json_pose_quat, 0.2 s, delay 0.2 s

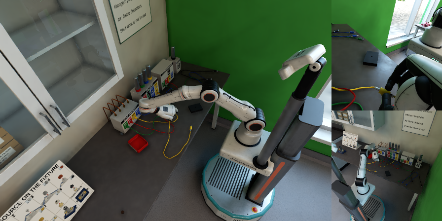R 623 85 933, 18 -34 -92, -87 -49 1, 0, tips 25 54 154, 26 82 155, 9 64 89, -15 61 79, -31 60 72. Base. Camera 70 903 2049, 39 -55 -73, -86 -51 -7
{"arm": {"position": [0.623, 0.085, 0.933], "rotation": [0.104, 0.848, -0.493, 0.165], "gripper": 0.000, "thumb": [0.025, 0.054, 0.154], "index": [0.026, 0.082, 0.155], "middle": [0.009, 0.064, 0.089], "ring": [-0.015, 0.061, 0.079], "little": [-0.031, 0.060, 0.072]}, "base": [0.000, 0.000, 0.000]}

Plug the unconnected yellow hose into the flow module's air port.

{"arm": {"position": [0.683, 0.053, 0.961], "rotation": [0.082, 0.884, -0.424, 0.181], "thumb": [0.029, 0.084, 0.134], "index": [0.032, 0.053, 0.135], "ring": [-0.015, 0.060, 0.079], "little": [-0.031, 0.059, 0.072]}}
